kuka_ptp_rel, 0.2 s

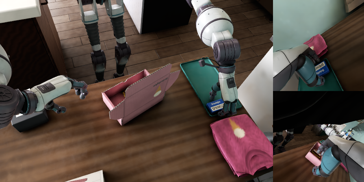R joints 71 50 -57 67 121 -96 -97, 683 -354 204, -4 26 -97, -34 90 25, 56, tips 21 20 153, 30 96 155, 6 96 155. L joints 49 26 -34 76 28 -62 20, 845 231 30, 2 0 -100, -100 8 -2, 62, tips 21 -17 153, 30 -99 155, 6 -99 153. Torso joints 551. Base. Camera 1097 -327 835, -48 26 -84, 42 91 4

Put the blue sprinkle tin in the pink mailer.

R: PTP_REL {A1 0.03, A2 -0.02, A3 0.00, A4 -0.07, A5 0.00, A6 -0.03, A7 -0.03}
R: GRIP(55.7)
L: GRIP(52.7)
L: SET_thumb({thumb_x 0.9, thumb_y -6.9, thumb_z 0.0})
L: SET_index({index_x 0.0, index_y 5.2, index_z 0.0})
L: SET_middle({middle_x -0.8, middle_y 5.4, middle_z -1.1})
